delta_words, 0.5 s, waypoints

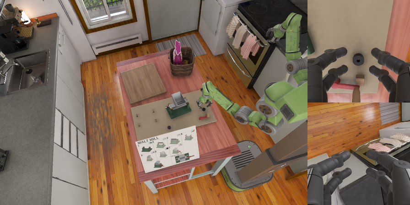R 825 1068 1229, -8 90 43, 0 -43 90, 27, tips 18 -21 146, 18 21 147, -18 21 146, -18 -22 147. L 287 1375 820, 0 100 0, 97 0 23, 41, tips 18 29 147, 18 -28 146, -18 -28 146, -18 28 146. Base. Camera 1439, -8 84 53, 100 10 0

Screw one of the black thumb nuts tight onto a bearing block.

R right 0 L down 34 tipaway 0 close 1t500500500i500500500m500500500r500500500 B500500500
